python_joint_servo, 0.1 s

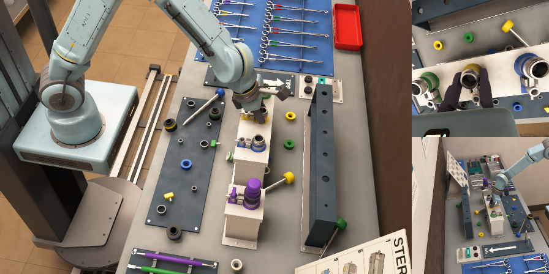R joints -22 27 -29 109 28 28 141, 609 6 138, 44 1 -90, 2 -100 0, 31. Torso joints 529. Base. Camera 605 -710 917, -12 62 -77, 98 20 0
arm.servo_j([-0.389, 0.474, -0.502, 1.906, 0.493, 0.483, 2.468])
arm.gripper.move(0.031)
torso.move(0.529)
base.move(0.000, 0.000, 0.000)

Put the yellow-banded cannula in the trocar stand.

arm.servo_j([-0.383, 0.476, -0.495, 1.908, 0.500, 0.476, 2.463])
arm.gripper.move(0.000)
